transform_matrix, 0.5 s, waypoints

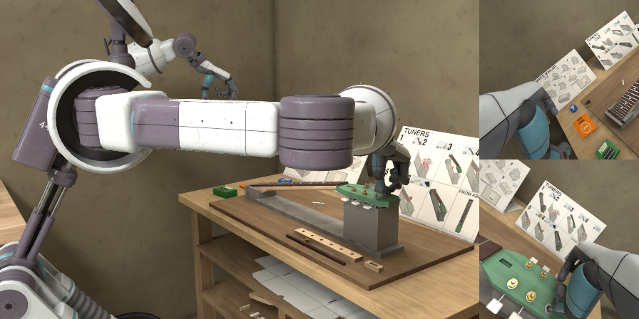R 773 -242 170, -1 0 -100, 97 25 -1, 0, tips 25 44 133, 27 71 136, 9 54 83. L 562 517 351, 0 0 -100, -100 0 0, 42, tips 22 -16 147, 21 -101 148, 9 -55 93. Base. Camera -19 -1274 566, 33 92 -23, 94 -35 -4
right matrix: -0.249 0.968 -0.011 0.773 0.968 0.249 0.000 -0.242 0.002 -0.011 -1.000 0.170; gripper: 0.000; thumb: 0.025 0.044 0.133; index: 0.027 0.071 0.136; middle: 0.009 0.054 0.083
left matrix: 0.001 -1.000 0.005 0.562 -1.000 -0.001 -0.003 0.517 0.003 -0.005 -1.000 0.351; gripper: 0.042; thumb: 0.022 -0.016 0.147; index: 0.021 -0.101 0.148; middle: 0.009 -0.055 0.093
base: 0.000 0.000 0.000

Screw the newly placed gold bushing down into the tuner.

right matrix: 0.621 0.784 -0.011 0.769 0.784 -0.621 -0.006 -0.241 -0.012 -0.005 -1.000 0.169; thumb: 0.025 0.051 0.130; index: 0.028 0.065 0.133; middle: 0.009 0.055 0.080
left matrix: -0.007 -1.000 0.010 0.562 -1.000 0.007 0.000 0.517 0.000 -0.010 -1.000 0.351; gripper: 0.041; thumb: 0.021 -0.016 0.147; middle: 0.009 -0.055 0.092
base: 0.000 -0.001 0.000
